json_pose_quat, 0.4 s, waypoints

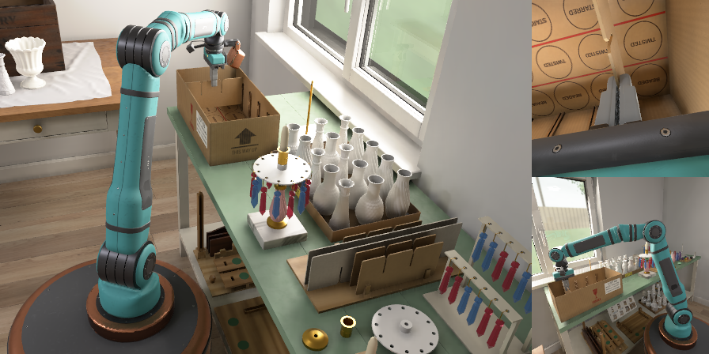R 597 504 134, -1 0 -100, 18 98 0, 2. Base. Camera -269 -1169 962, 47 69 -55, 85 -53 6
{"arm": {"position": [0.597, 0.504, 0.134], "rotation": [0.003, -0.092, -0.996, 0.001], "gripper": 0.002}, "base": [0.000, 0.000, 0.000]}

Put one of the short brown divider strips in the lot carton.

{"arm": {"position": [0.597, 0.503, 0.104], "rotation": [0.002, -0.092, -0.996, 0.000], "gripper": 0.000}}
